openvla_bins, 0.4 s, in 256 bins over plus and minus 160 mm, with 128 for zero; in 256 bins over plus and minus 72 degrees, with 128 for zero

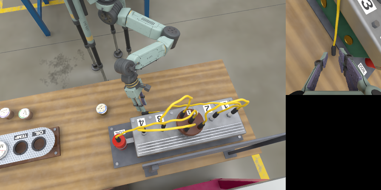R -2 52 1005, 31 70 64, -38 71 -60, 32. Base. Camera 1022, -1 -38 -92

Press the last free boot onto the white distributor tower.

137 149 146 128 128 128 68 128 128 128
